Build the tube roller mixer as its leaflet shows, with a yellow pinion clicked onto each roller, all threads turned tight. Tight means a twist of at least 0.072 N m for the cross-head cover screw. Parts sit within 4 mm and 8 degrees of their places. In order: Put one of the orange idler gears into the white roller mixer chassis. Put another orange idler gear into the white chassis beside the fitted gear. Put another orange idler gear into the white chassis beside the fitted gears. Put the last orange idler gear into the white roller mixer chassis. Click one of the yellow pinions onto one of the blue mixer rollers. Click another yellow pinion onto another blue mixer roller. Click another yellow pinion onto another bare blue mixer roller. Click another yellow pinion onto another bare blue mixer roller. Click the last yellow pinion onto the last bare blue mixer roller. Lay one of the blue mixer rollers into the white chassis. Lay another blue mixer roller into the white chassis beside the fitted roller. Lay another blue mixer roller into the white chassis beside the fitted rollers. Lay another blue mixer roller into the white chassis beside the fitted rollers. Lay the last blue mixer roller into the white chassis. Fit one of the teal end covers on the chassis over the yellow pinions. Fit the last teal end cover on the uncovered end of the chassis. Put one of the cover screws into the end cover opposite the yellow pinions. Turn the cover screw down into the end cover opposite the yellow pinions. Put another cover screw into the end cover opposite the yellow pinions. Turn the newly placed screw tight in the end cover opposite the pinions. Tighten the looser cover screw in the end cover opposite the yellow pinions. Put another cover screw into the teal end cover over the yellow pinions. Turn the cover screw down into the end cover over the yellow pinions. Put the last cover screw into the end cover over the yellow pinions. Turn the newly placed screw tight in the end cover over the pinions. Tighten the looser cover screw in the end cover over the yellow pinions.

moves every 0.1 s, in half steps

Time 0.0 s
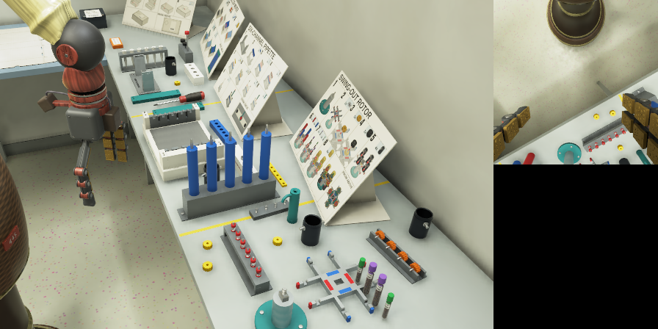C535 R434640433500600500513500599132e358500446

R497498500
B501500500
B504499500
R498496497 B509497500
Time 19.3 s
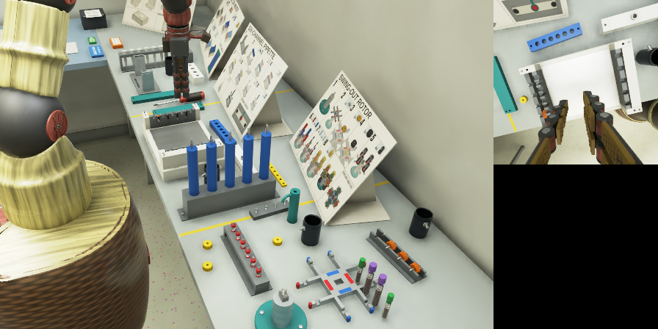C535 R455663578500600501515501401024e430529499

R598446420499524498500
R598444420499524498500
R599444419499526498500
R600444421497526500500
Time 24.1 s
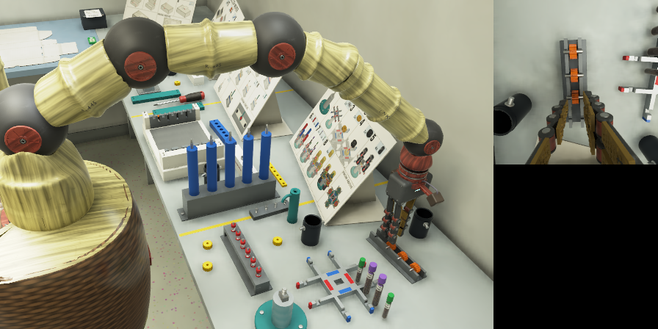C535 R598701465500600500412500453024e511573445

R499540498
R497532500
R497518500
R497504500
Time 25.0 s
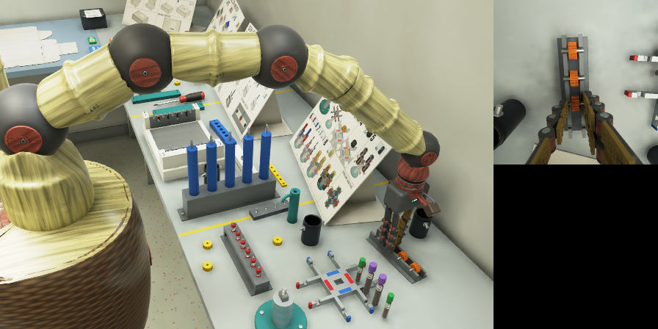C535 R598708465500600500412500453024e512578446

hold
hold
hold
hold
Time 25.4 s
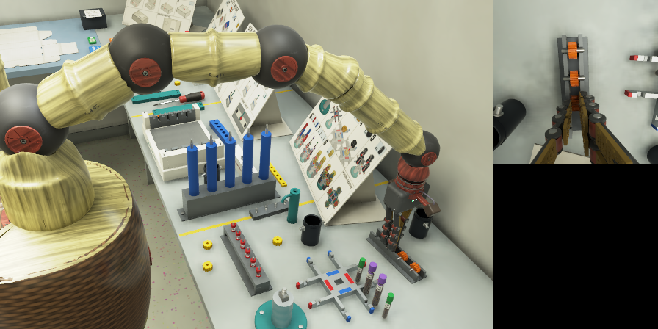C535 R598708465500600500412500453011e512578446

hold
R499496498500500500497
R499496498500500500497
R499496498500500500497
R497498500500500500497
hold
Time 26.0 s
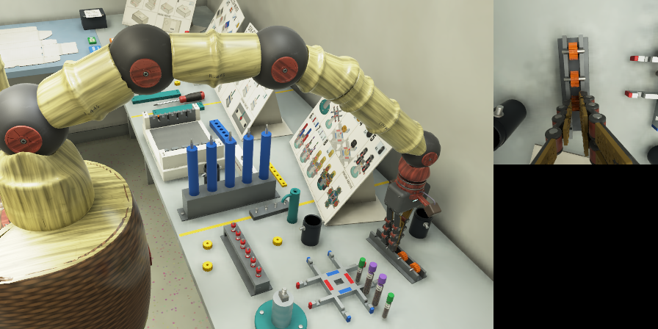C535 R598708465500600500412500453011e512579446

hold
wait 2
R496480498
R496460498
R499428498
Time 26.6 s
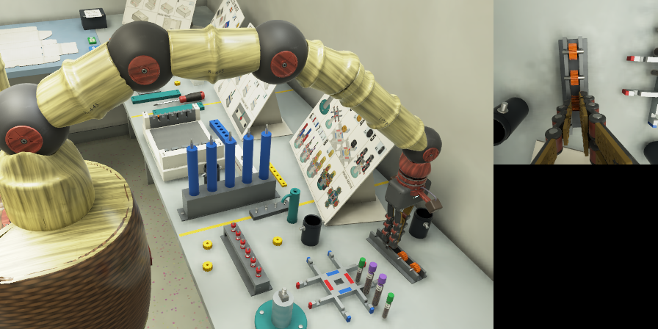C535 R598703465500600500412500453011e512576445

R496408501
R494384502500498500500
R487372510500496500500
R468374524500492500500
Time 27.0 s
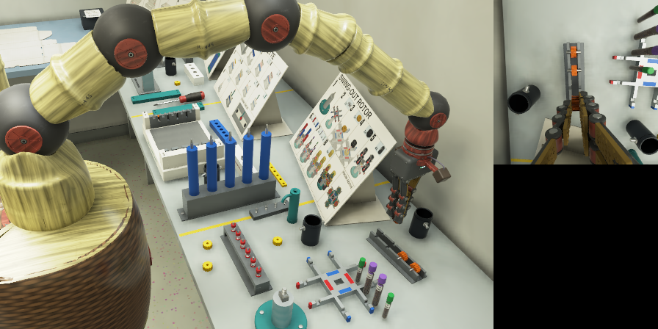C535 R596681467501600500413501451011e507561445

R446388544498486501500
R422412562498480501500
R412430575500478500500
R402444580501476502500
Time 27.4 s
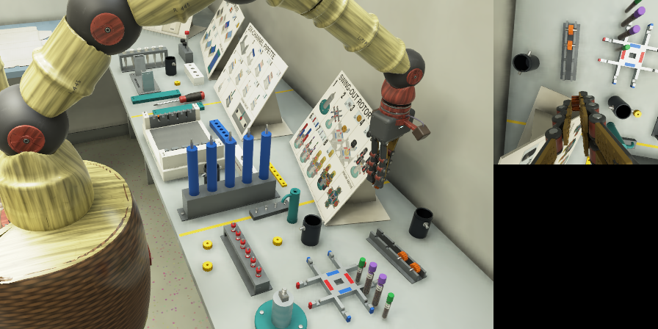C535 R581665479501600500420501440011e495543449

R402446580500474503500
R400448579500474503500
R400450579500474503500
R401448578501476502500
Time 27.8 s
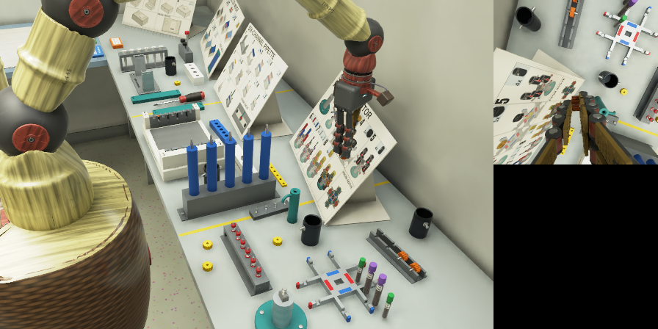C535 R562655495501600500431500427011e482530456

R402448580501474502500
R401452578501474502500
R401454581500474503500
R401458581500474503500
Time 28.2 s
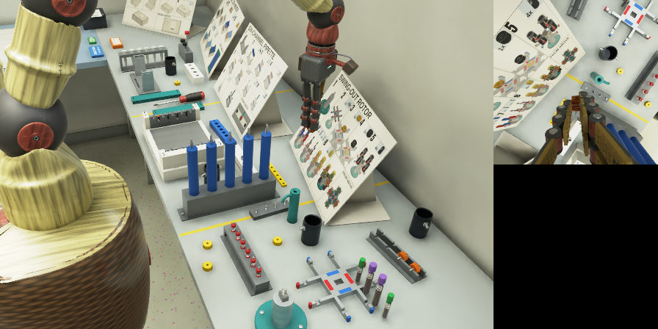C535 R542646512501600500445500416011e469522461

R399464582501474502500
R396472582501474502500
R395476583501474502500
R396482585501472502500
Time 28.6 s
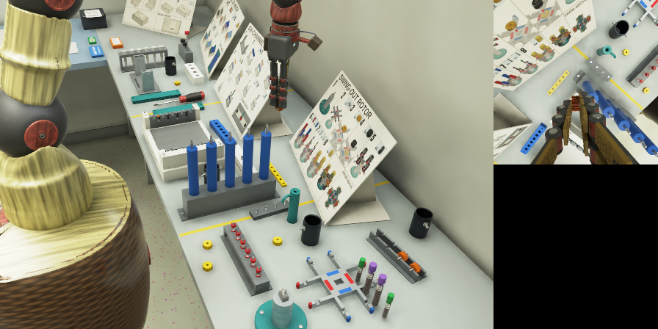C535 R522641529501600500461500408011e457517466

R396490585501472502500
R396498585501472502500
R395506583501474502500
R396512582501474502500
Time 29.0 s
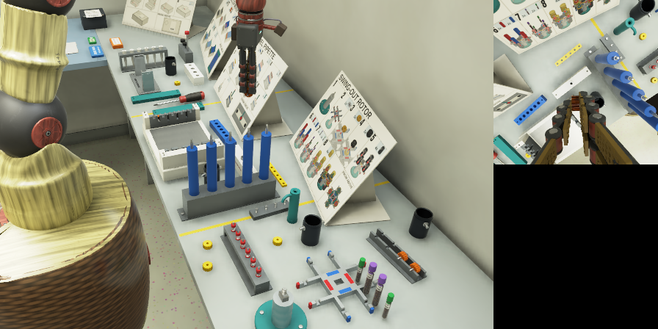C535 R502642546501600500479500402011e448516473

R396518582501474502500
R398524583501474502500
R399530582501474502500
R401534581501474502500
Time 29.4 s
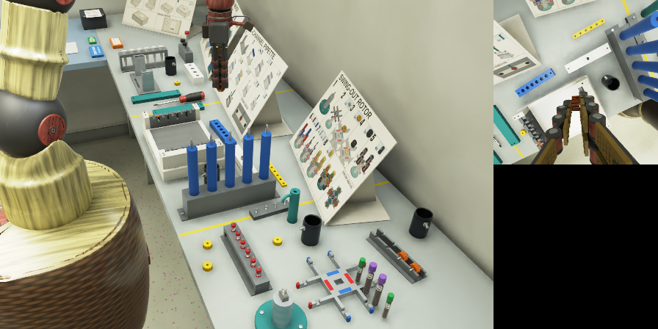C535 R482647563501600499497499400011e441520483

R400536579501474502500
R400538579503474500500
R401538578503474500500
R402538580503474500500
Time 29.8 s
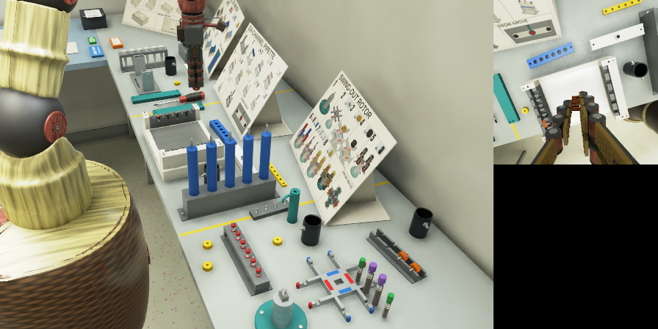C535 R462655580501600499515499401011e434526495

R402538580501476502500
R402542580501476502500
R406546577503476500500
R417558566503478500500
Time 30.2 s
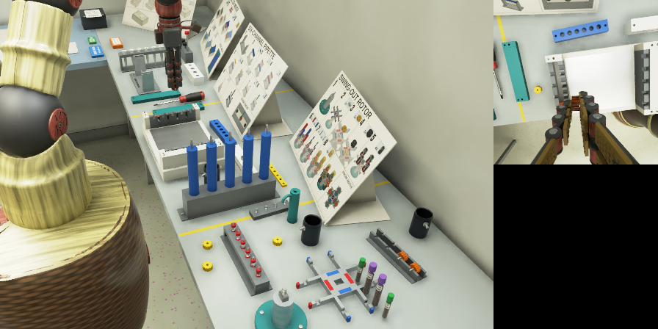C535 R443665596501600499531499405011e426537507

R433568551503484500500
R459572532502490503500
R481564515
R497548502503498500500
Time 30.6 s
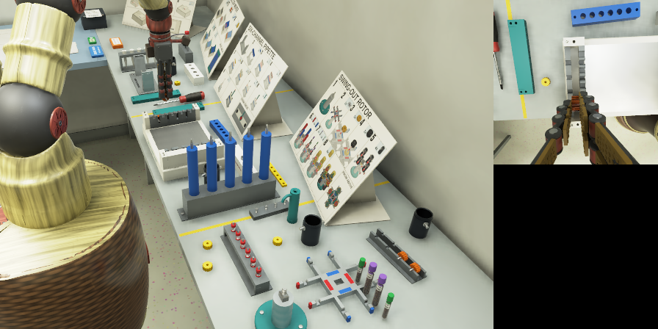C535 R435679602500600499537499407011e422548515

R499528498
R499510498
R499500498
hold
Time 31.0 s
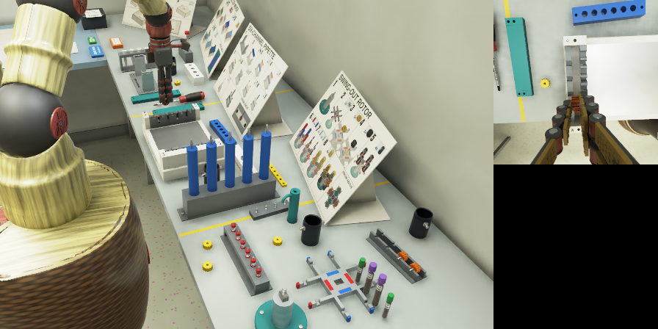C535 R435682602500600500538500407011e422551517

hold
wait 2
R501496494
hold
R501496494
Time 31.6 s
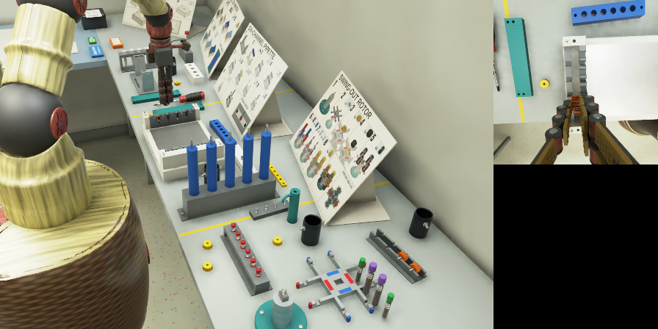C535 R436682602500600500538500407011e422551516

hold
hold
hold
R499510496
R499524496
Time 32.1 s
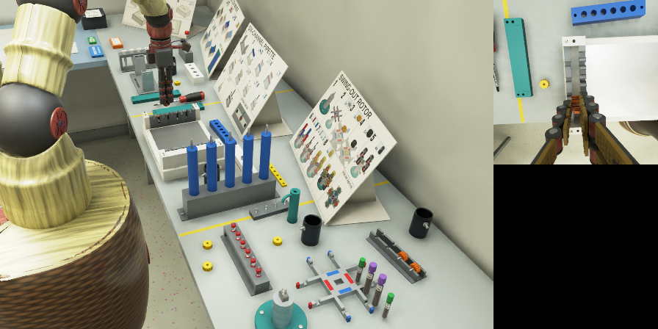C535 R436683602500600500538500407011e422551516

R498536494
R500534497
R499528496
R499518496500500500508
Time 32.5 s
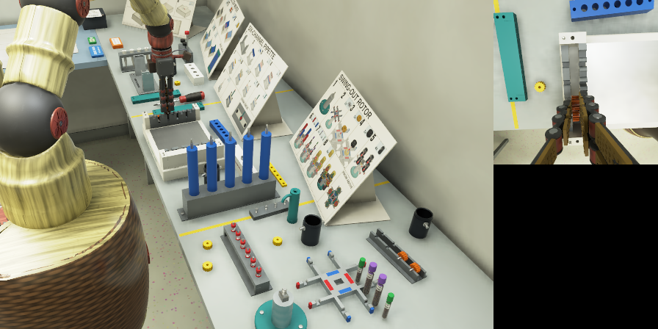C535 R436690602500600500538500407011e423556518

R498506497
hold
hold
hold
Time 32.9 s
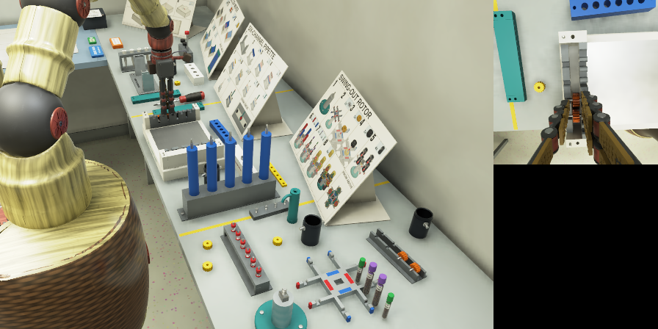C535 R436691602500600499538499407019e423557519

hold
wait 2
R499480496
R501458494
R510428490503502500500
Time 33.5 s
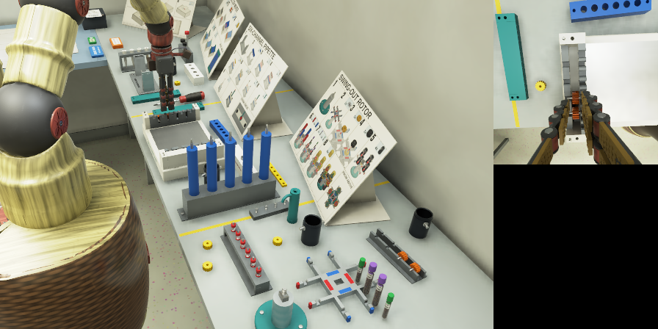C535 R436687601500600500538500407019e423554518

R523412477502506499505
R550412454500514500500
R573428431498520501500
R592442417498522501500
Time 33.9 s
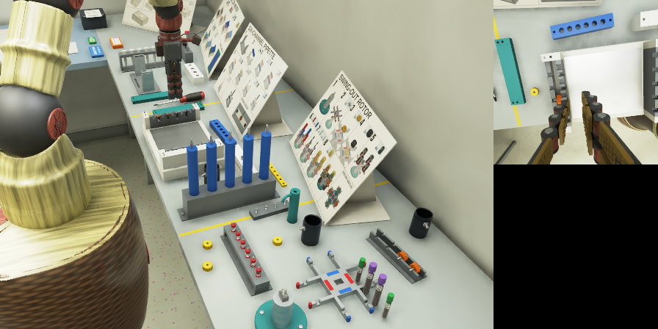C535 R447671592500600501528501404021e427541509

R597448416500524500500
R596450414499524498500
R594450415499524498500
R594450415497524500500
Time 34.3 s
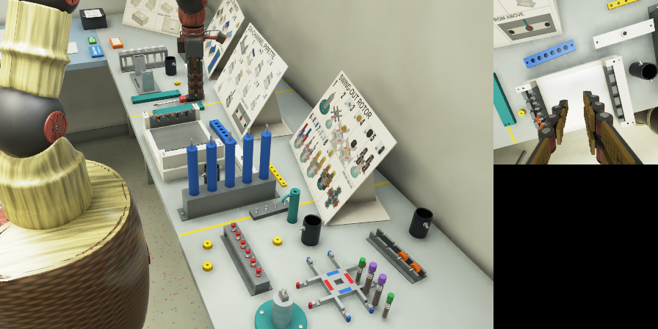C535 R466662575500600501512501401024e435530497

R596452414497524500500
R596452414497524500500
R596452414499524498500
R596454414499526498500
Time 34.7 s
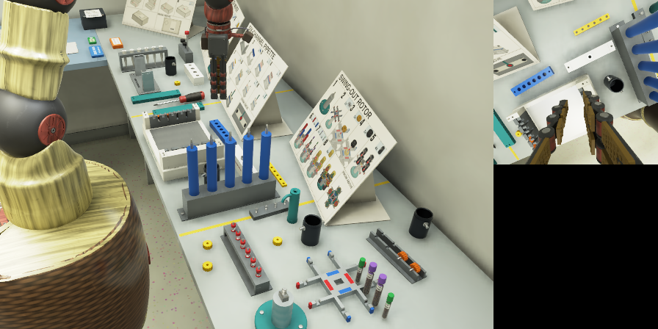C535 R485653559500600501495501400024e442522485

R596456411499526498500
R599462412499524498500
R599468412497524500500
R600474411497526500500
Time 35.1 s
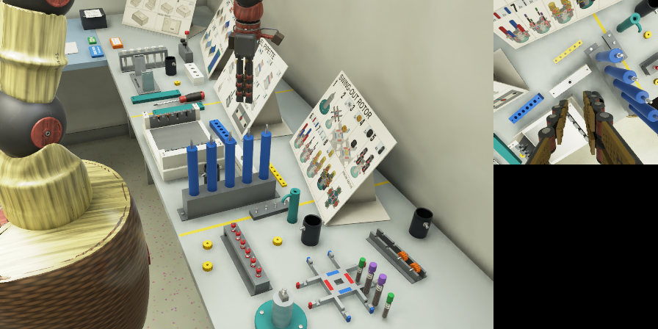C535 R505646541500600500478500402024e449517474

R601480412499526498500
R602486409499526498500
R601492408499524498500
R602500409499526498500
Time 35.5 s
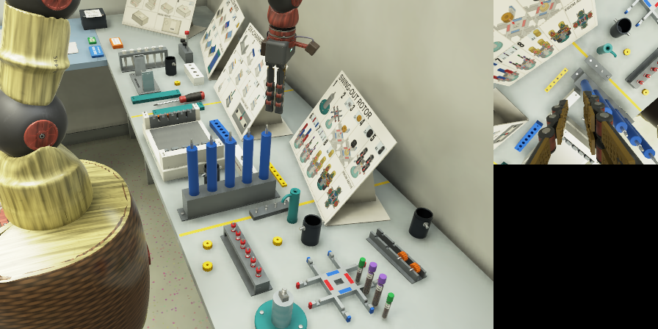C535 R525644523500600500461500408024e457517466

R600508411499526498500
R600514411499526498500
R600518411499524498500
R599524412499524498500
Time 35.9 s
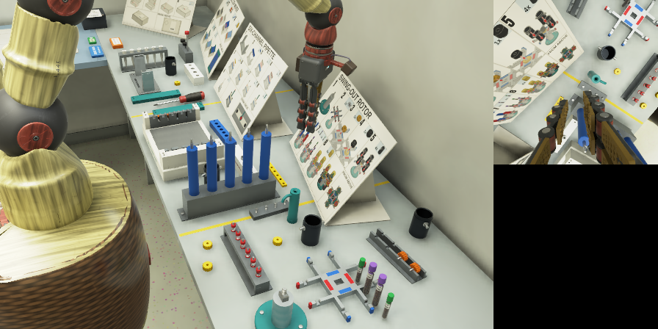C535 R543647508500600500447500415024e468521460

R599528412499524498500
R597534413499524498500
R596538414500524497500
R596538414500524497500
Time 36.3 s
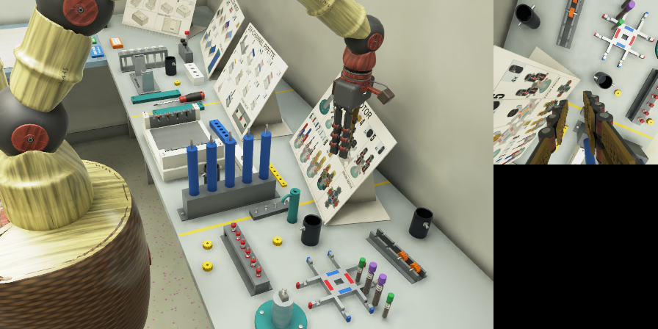C535 R563654491499600500434500425024e481529454

R597536413500524497500
R597538413499524498500
R596540414499524498500
R597540416499524498500
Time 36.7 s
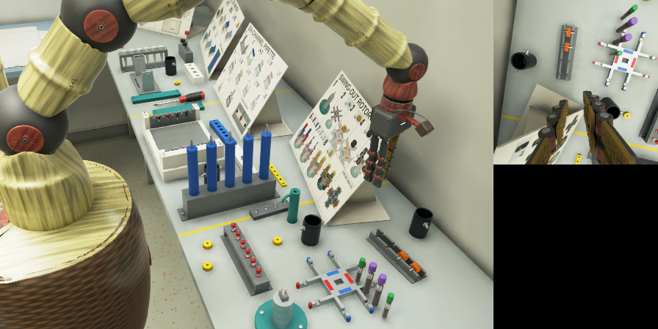C535 R584663472499600500421499438024e494540447

R595544417500524497500
R584562426500522497500
R570584436500518497500
R547600459499512498500
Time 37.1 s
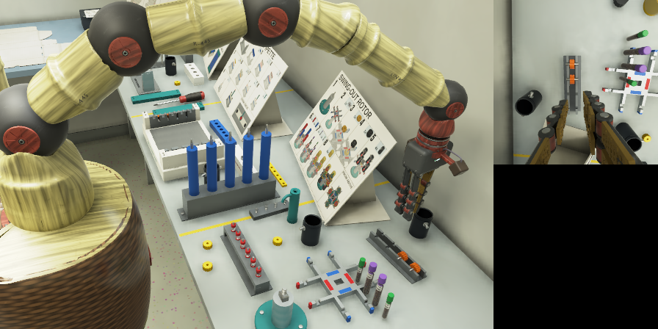C535 R601677457499600500413499450024e506557441

R526606478499508498500
R508594494
R500576500
R497550502
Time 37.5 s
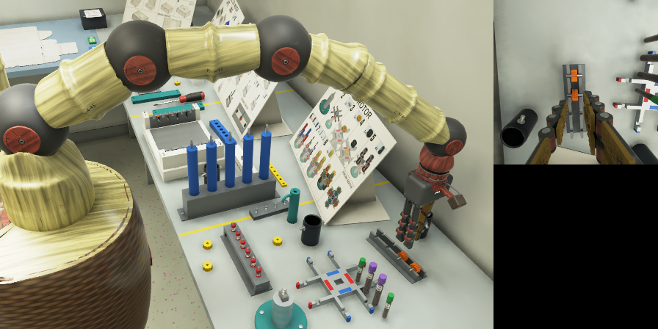C535 R603695455499600500412499452024e512572439

R494530502
R497510502
R498502501
hold
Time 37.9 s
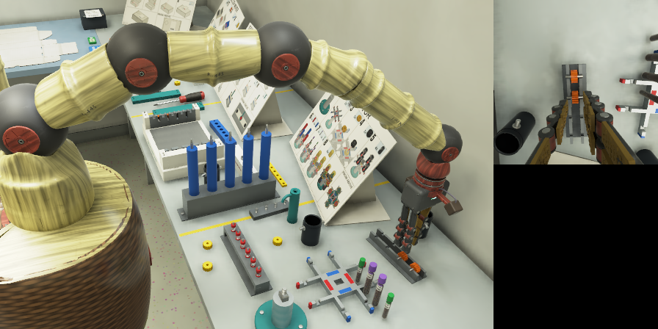C535 R603698455500600500412500452024e513575440

hold
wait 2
R496496501
R494496502
hold
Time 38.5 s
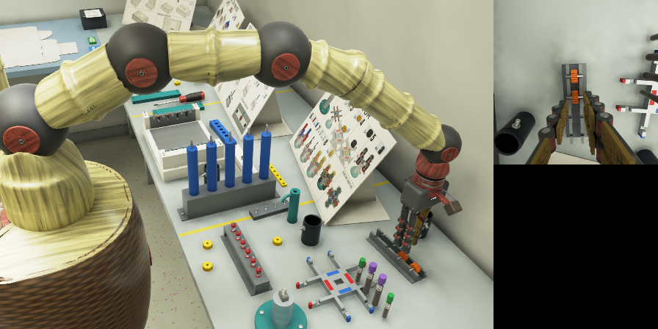C535 R603698456500600500412500452024e513575440

R495496504
hold
hold
hold
R499508498
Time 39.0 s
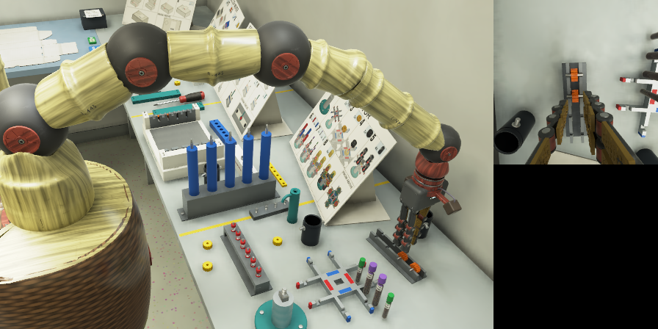C535 R603698456500600500412500452024e512575440

R499522498
R496538498
R497540500500502497500
R497532500
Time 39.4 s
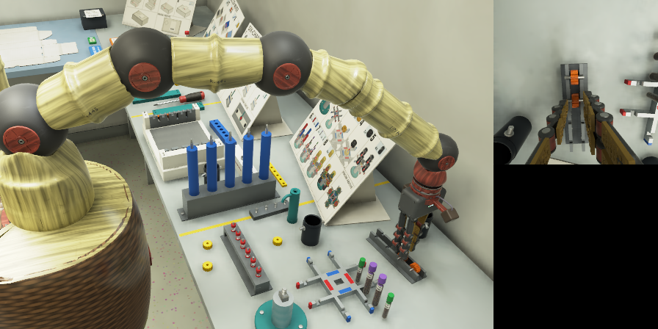C535 R603705456500600500412500452024e514580440

R497518500
R497504500500500500500
hold
hold
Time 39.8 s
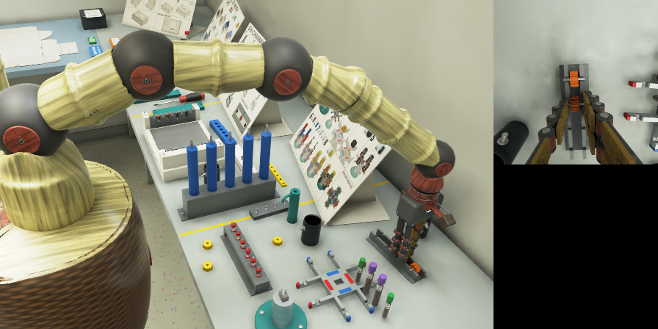C535 R603708456500600500412500453024e514582440

R497496500500500500484
hold
hold
hold
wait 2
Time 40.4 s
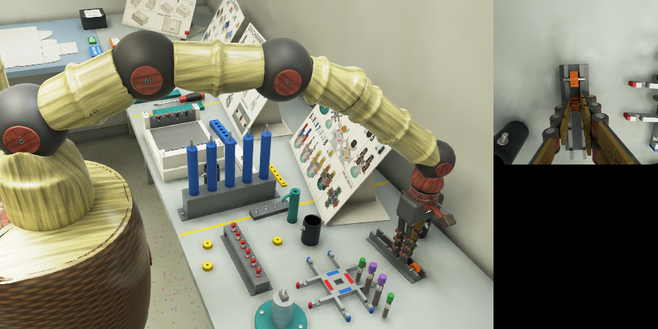C535 R603708456500600500412500453013e514582440

hold
hold
hold
hold
R497480500
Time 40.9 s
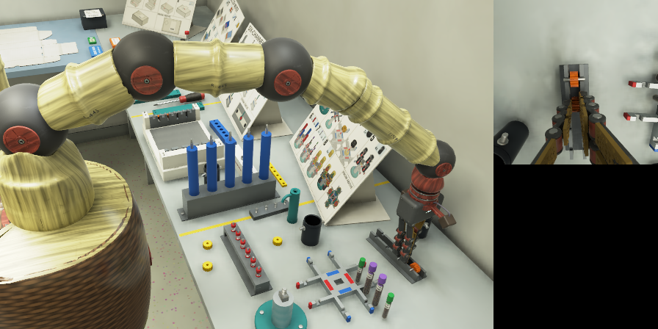C535 R603708456500600500412500453011e514582440

R497460500
R498430501
R496408501
R494384502
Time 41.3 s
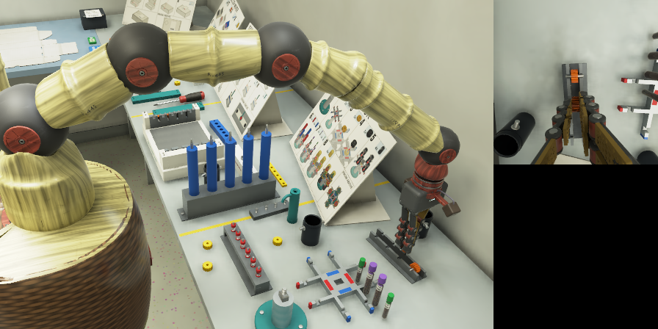C535 R603697456501600500412501453011e512573440

R486372508500496500500
R468376527500492500500
R445390550498486501500
R422414570500480503500
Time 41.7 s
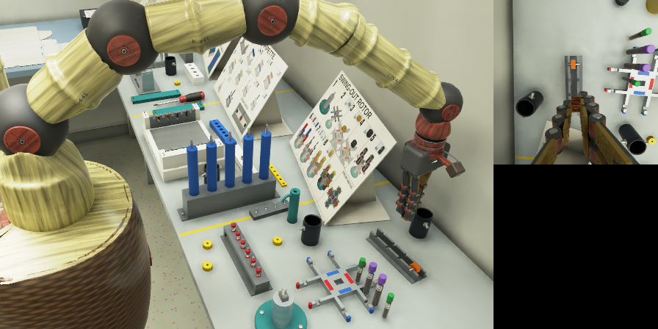C535 R599676459501600500413501450011e504554442

R411434581500476503500
R403450587500476503500
R404452589500476503500
R403452587501476502500
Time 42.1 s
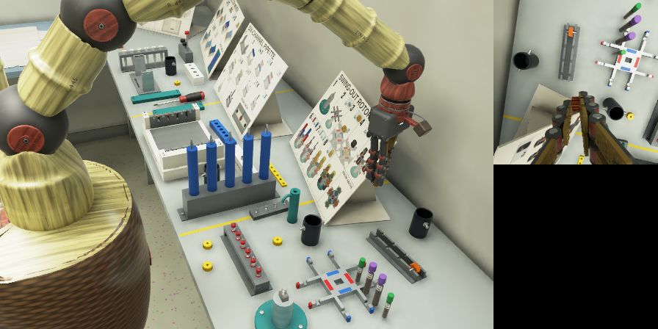C535 R580662477501600500423501436011e492539449

R403454587501474502500
R402454585501474502500
R402454585500474503500
R403456587500474503500
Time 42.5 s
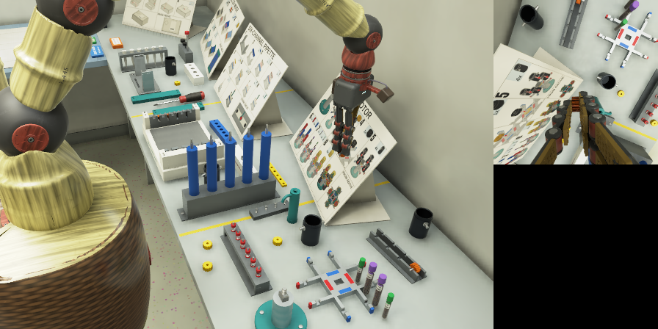C535 R561653495501600500436501423011e479528456

R403458587500474503500
R403464587501474502500
R401468588501474502500
R399476588501474502500
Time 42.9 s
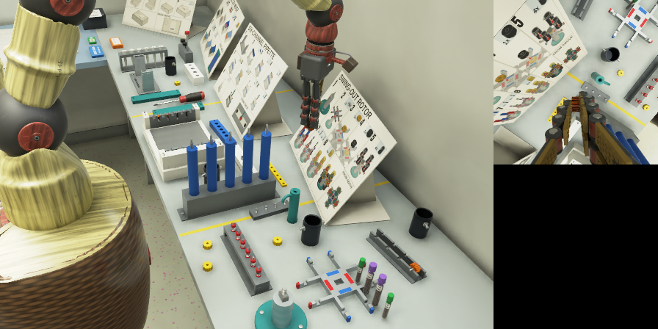C535 R542646513501600500450500413011e467521462

R399480588501474502500
R400486589501474502500
R400492589501474502500
R400500589501474502500
